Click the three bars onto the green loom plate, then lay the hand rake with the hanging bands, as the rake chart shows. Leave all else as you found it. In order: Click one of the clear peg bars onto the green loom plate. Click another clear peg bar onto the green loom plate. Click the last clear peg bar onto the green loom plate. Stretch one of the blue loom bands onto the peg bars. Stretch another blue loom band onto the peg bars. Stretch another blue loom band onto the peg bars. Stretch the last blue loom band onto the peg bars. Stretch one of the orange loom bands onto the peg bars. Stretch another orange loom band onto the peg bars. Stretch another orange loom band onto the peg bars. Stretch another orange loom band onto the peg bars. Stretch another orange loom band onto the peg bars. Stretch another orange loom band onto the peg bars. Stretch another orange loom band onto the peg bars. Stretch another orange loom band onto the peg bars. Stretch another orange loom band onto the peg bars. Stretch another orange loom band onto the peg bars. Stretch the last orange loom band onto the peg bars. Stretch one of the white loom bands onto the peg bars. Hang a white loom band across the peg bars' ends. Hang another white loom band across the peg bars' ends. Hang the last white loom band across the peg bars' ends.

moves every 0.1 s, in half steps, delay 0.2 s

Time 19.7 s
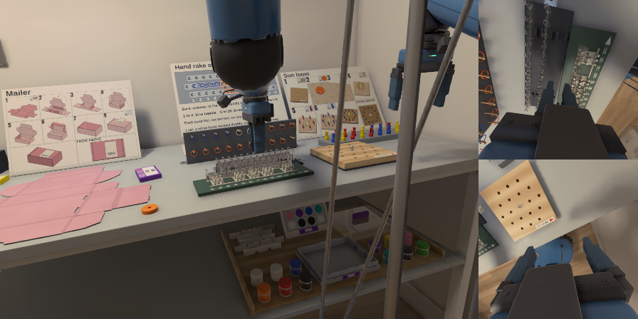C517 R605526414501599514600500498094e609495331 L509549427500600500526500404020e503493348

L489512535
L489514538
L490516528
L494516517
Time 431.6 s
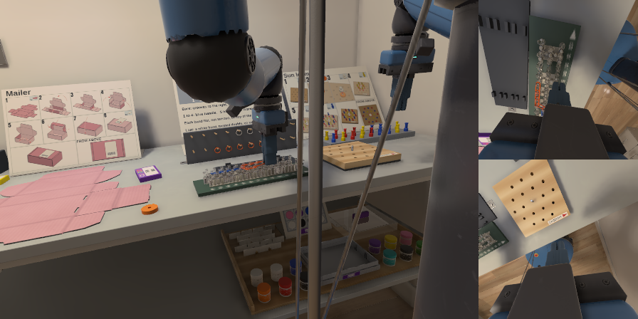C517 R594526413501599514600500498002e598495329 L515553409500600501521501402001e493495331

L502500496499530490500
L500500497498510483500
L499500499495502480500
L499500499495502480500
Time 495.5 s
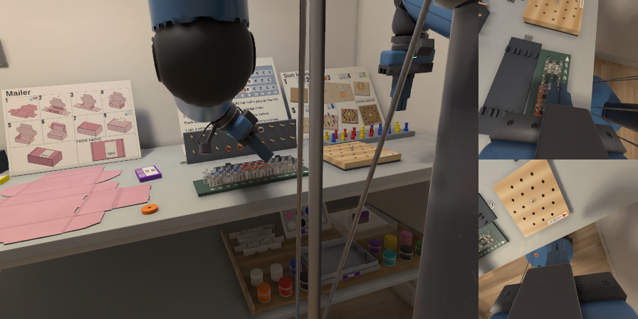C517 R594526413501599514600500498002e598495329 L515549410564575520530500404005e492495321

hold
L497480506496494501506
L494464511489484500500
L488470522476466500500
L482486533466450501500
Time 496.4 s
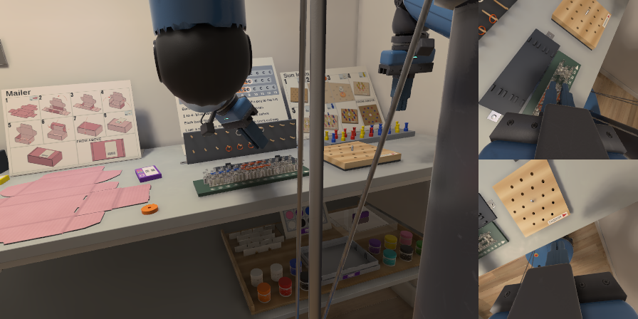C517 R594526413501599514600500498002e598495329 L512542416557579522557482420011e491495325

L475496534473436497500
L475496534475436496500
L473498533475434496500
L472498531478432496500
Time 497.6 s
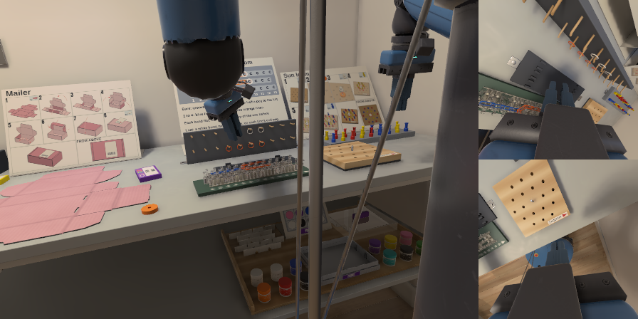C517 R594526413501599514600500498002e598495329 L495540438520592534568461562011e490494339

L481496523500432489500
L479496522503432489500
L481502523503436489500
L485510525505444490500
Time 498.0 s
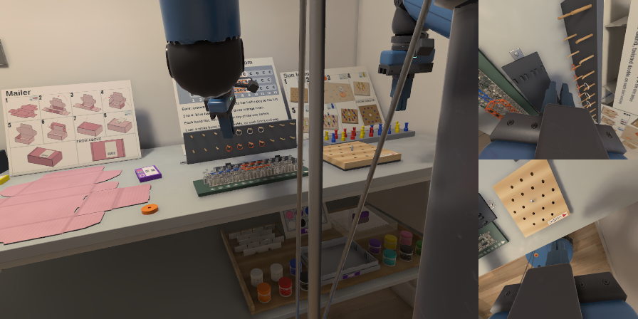C517 R594526413501599514600500498002e598495329 L489540445506592539518460590011e490494342

L488522525505462493500
L493530522502480496500
L495532518501490499500
L497530514
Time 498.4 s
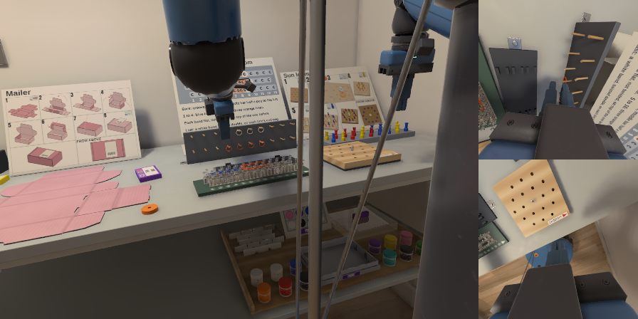C517 R594526413501599514600500498002e598495329 L486541450496591542480458589011e490493346

L498518507
L500504503
hold
hold
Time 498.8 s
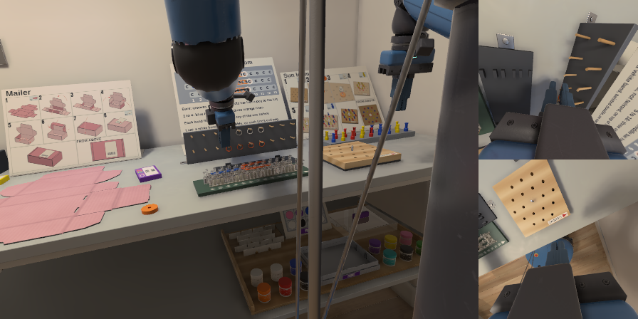C517 R594526413501599514600500498002e598495329 L485548454495590542473458587011e490492349

hold
L497504511
L492510524
L490512528
L492512524
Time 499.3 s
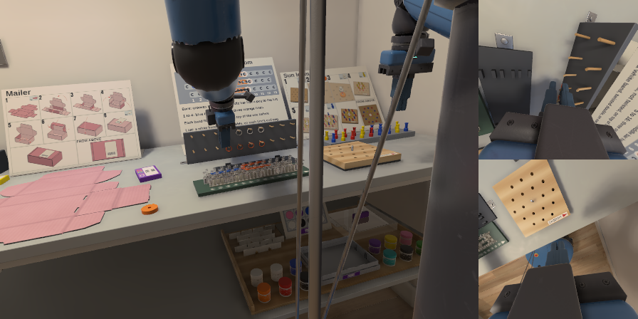C517 R594526413501599514600500498002e598495329 L485549455495590543474458587011e490492350

L494514517
L497514511
L500514506
L500514506500500500495
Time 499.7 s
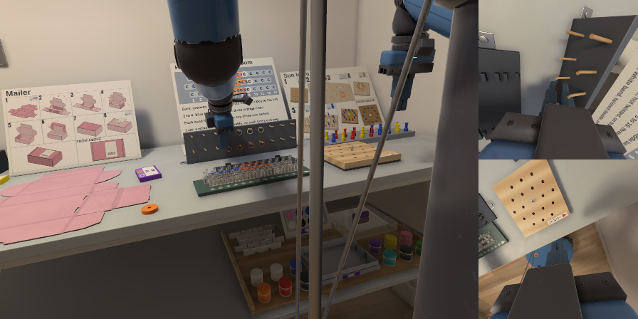C517 R594526413501599514600500498002e598495329 L483552460494590543474458587011e490490355

hold
hold
hold
hold
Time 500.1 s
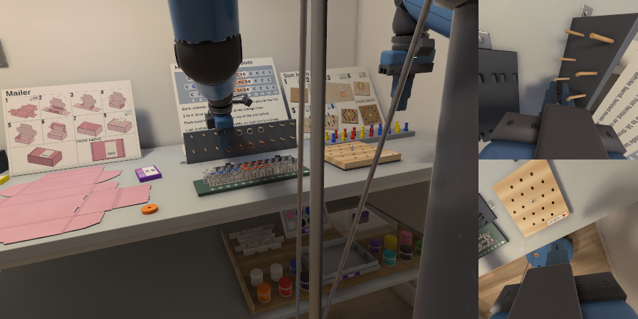C517 R594526413501599514600500498002e598495329 L483552461494590543474457587011e490490356

hold
hold
hold
hold
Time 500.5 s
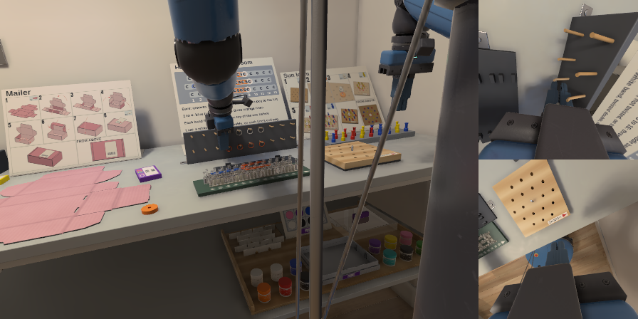C517 R594526413501599514600500498002e598495329 L483553461494590543474457586006e490490356

L500502494
hold
L500500497500500500497
hold
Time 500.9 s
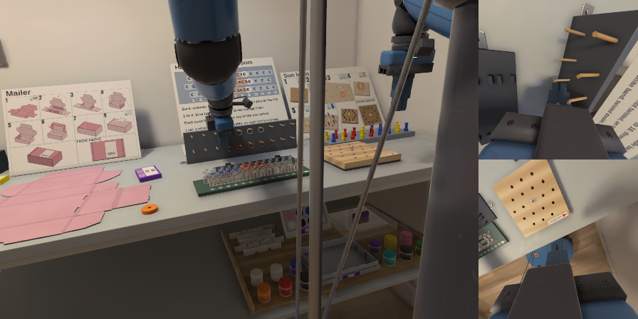C517 R594526413501599514600500498002e598495329 L483554461494590543474457587002e490490357

hold
L500500500499500501509
hold
hold
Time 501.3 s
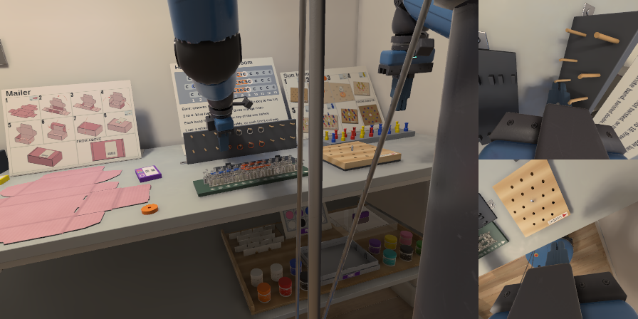C517 R594526413501599514600500498002e598495329 L483554461494590543474457587002e490490357

hold
hold
hold
hold
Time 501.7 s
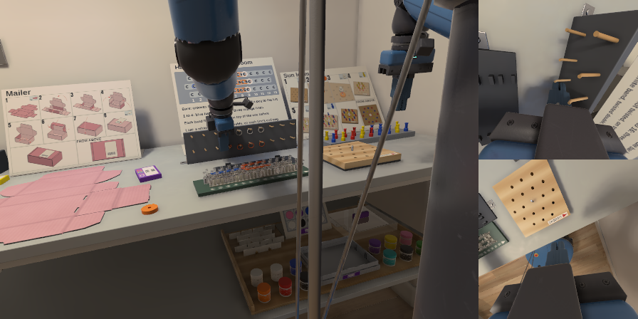C517 R594526413501599514600500498002e598495329 L483554461494590542474458587002e490490357

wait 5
L500498500
L500496500
L500496500
L499496499
hold
hold
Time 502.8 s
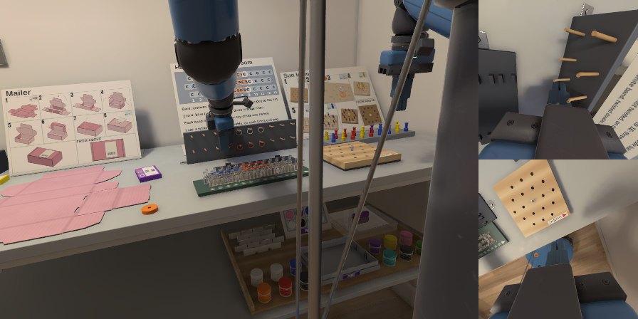C517 R594526413501599514600500498002e598495329 L483553461494590542474458587002e490490357

hold
L503500497
L503500494
L502502496
L500504500
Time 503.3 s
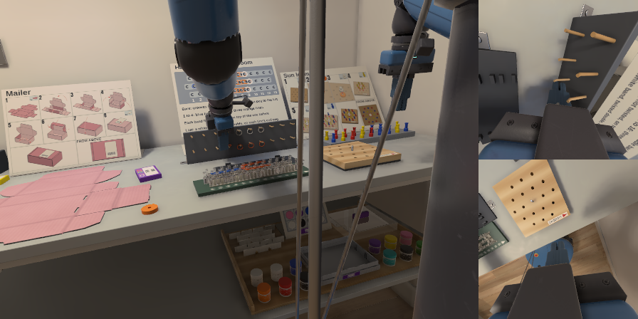C517 R594526413501599514600500498002e598495329 L483553461494590542474458587002e490490357

L499504501
L498502504
hold
L497500506500500500510
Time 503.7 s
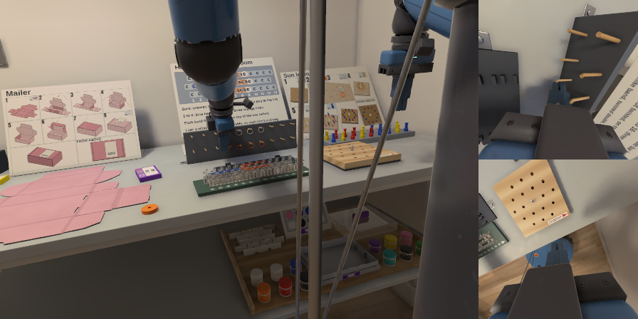C517 R594526413501599514600500498002e598495329 L484554460494590542474458587002e490490356

hold
hold
hold
hold
hold
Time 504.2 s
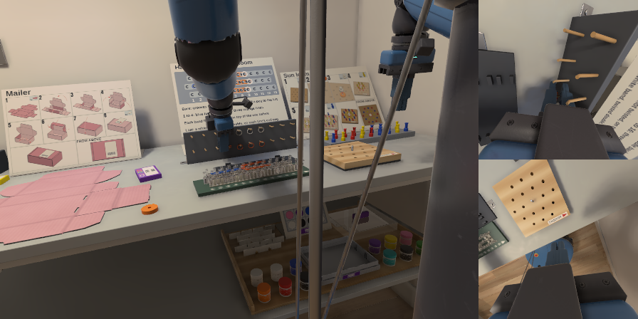C517 R594526413501599514600500498002e598495329 L483554462494590542474458587012e490490358

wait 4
L503502497
hold
hold
L500502500
hold
hold
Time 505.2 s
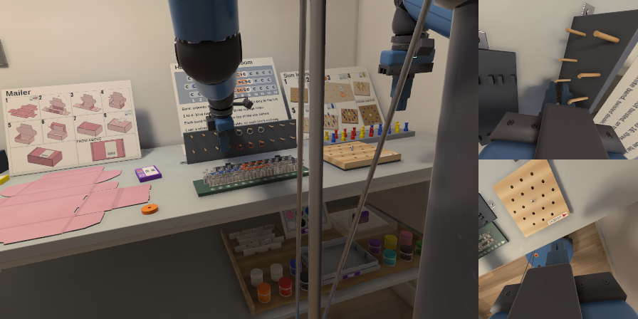C517 R594526413501599514600500498002e598495329 L483554461494590542474458587012e490490357

hold
hold
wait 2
L498496504
hold
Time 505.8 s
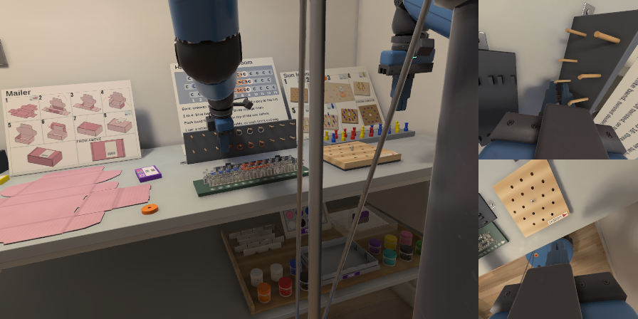C517 R594526413501599514600500498002e598495329 L483554461494591542474458587012e490490357

hold
hold
hold
hold
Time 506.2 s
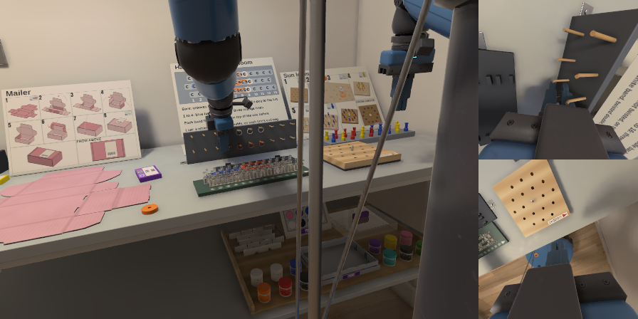C517 R594526413501599514600500498002e598495329 L483554462494590542474458587012e490490358

L500500500500500500497
hold
L500498500
hold
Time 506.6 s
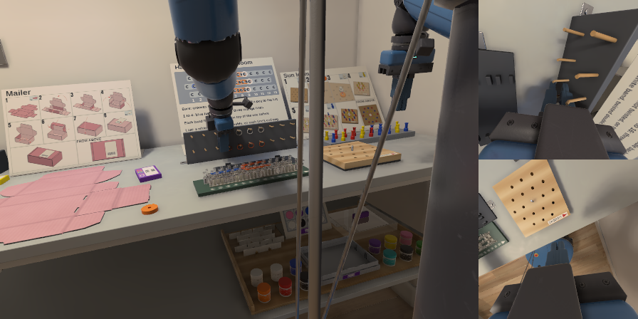C517 R594526413501599514600500498002e598495329 L483554462494590542474458587012e490490358

L500500500500500500497
hold
hold
hold
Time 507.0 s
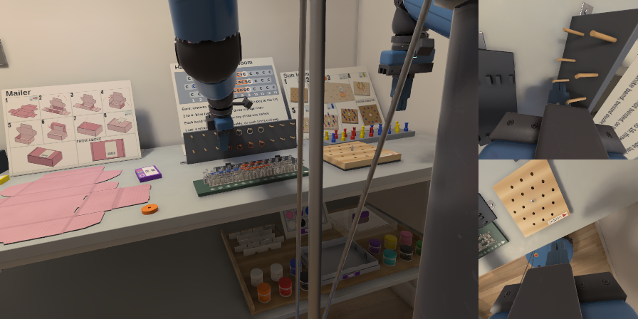C517 R594526413501599514600500498002e598495329 L483554462494590542474458587001e490489358

hold
hold
L500500497
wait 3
L501494499
L502488496
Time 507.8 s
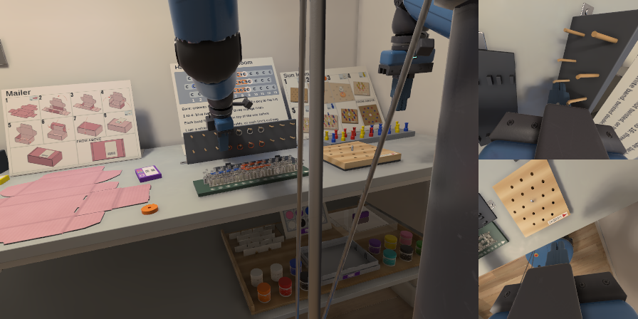C517 R594526413501599514600500498002e598495329 L483554462494590542474458587001e490490358

L503490486
L508496476
L508500471499502499500
L510500466493502498500
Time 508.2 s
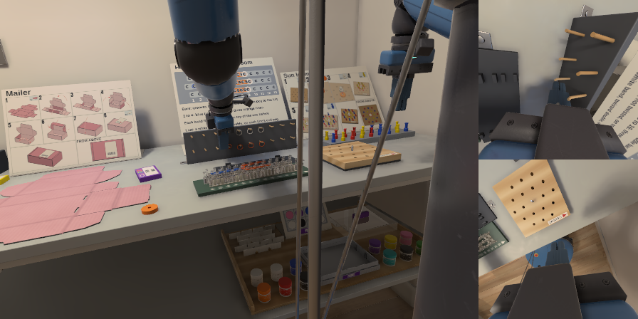C517 R594526413501599514600500498002e598495329 L484552460494590542474458587001e490490356

L507498466483504499500
L505494473472508499500
L504494475460512498500
L502490479456514497500
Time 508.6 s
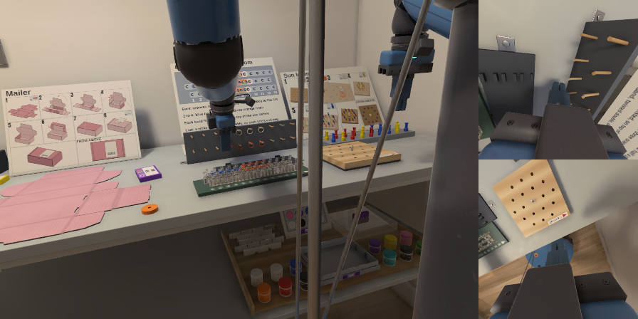C517 R594526413501599514600500498002e598495329 L485553453495594534476466591001e490491352

L504490478462512497500
L502488479472508499500
L504494475483504502500
L504496475491502505500
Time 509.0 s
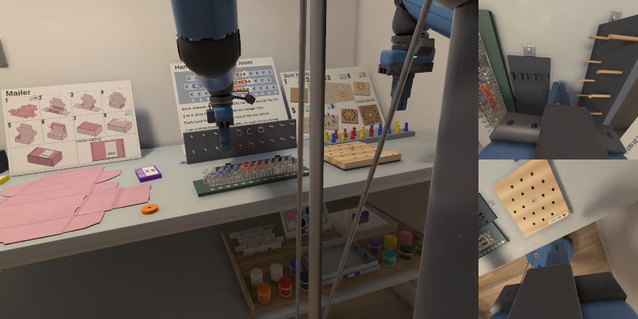C517 R594526412501599514600500498002e598495329 L486551448498600508484492598001e490487363

L505496471494502505500
L505496471497500506500
L505496471498500507500
L505494471500500508500
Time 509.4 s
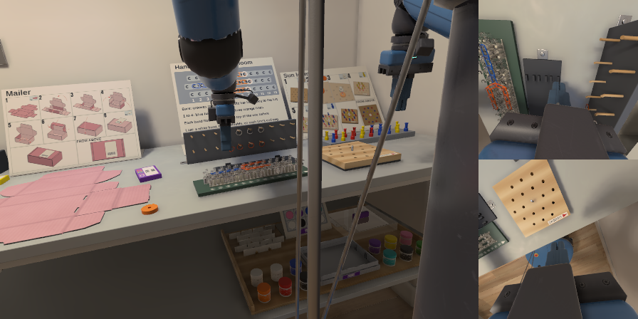C517 R594526413501599514600500498002e598495329 L487550441495600499487500599001e490488362

L507496469498500507500
L505494471497500506500
L504494472498500507500
L504496472498500507500
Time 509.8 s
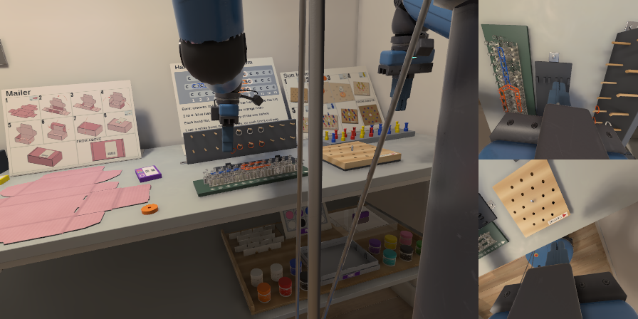C517 R594526413501599514600500498002e598495330 L488549435490599498486500599001e492490356

L504496472498500507500
L504494472498500507500
L504494472500500506500
L505494471500500506500
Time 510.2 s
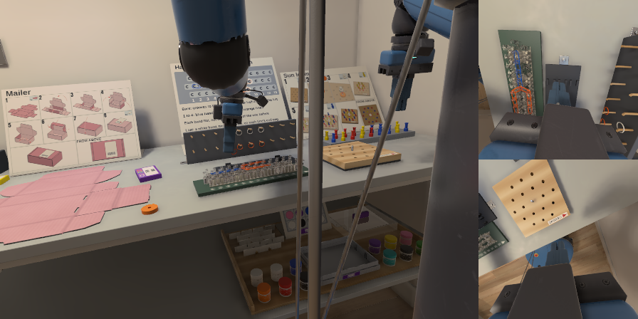C517 R594526413501599514600500498002e598495329 L489548428484599497486500599001e493492351

L505494471498500507500
L505496471498500507500
L505496471498504507500
L504496469501508507500
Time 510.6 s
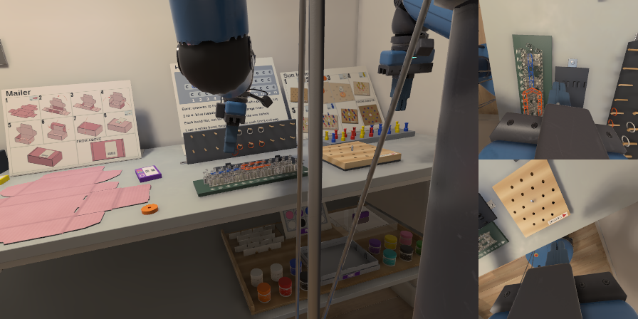C517 R594526413501599514600500498002e598495329 L490547422479598497486500599001e493493345

L502494476504520504500
L504494483506536500500
L502496487510550502500
L503498492513558505500
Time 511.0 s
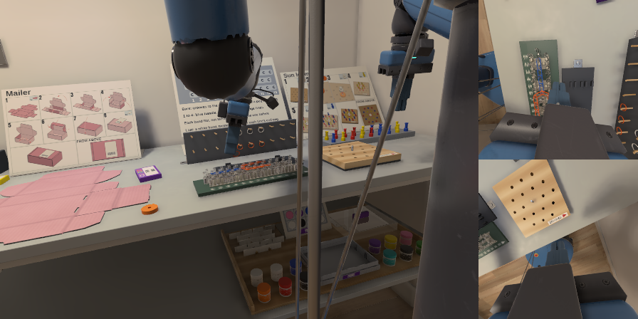C517 R594526413501599514600500498002e598495330 L490546417475597502499497600001e493494338

L503496492514562506500
L506496492514562509500
L507494490515562513500
L506494492516562518500
